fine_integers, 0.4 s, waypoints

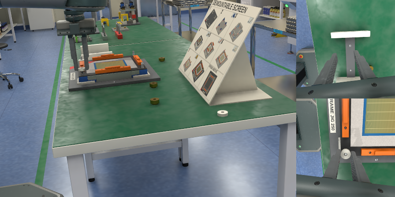R 431 -59 73, 0 0 -100, 99 -16 0, 27. L 481 451 130, 0 0 -100, 99 11 0, 47. Base. Camera 449 -1375 385, 15 93 -33, 98 -19 -7
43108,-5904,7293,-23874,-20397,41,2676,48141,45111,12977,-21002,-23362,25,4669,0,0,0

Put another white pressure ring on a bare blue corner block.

43208,-5934,5578,-23875,-20398,7,1683,48149,45128,12967,-20987,-23353,7,4669,0,3,-1
